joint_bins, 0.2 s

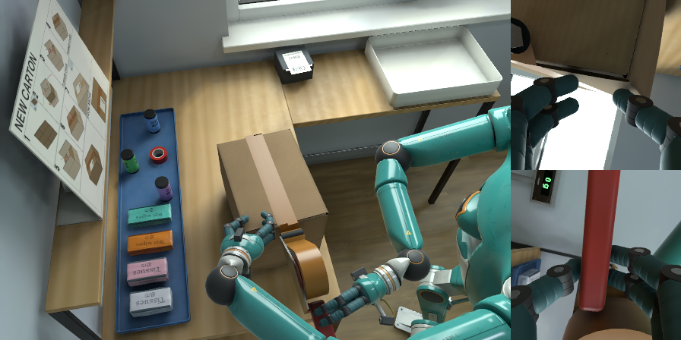R joints 94 3 -77 98 -16 -65 69, 423 331 228, 67 74 -6, -16 22 96, 16, tips 0 -18 145, 12 17 146, -12 14 145. L joints 100 70 -74 66 -24 67 23, 628 177 251, 9 -87 -48, 96 20 -19, 30, tips 0 24 145, 12 -23 147, -12 -23 147. Torso joints 413. Base. Camera 437 638 1144, 22 -54 -81, -94 -35 -2

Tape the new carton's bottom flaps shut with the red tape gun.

128 133 129 131 131 131 126 2 128 128 128 128 128 128 128 128 128 128 128 128 128 128 128 128 81 128 128 128 128 128 128 128 128 128 128 128 128 128
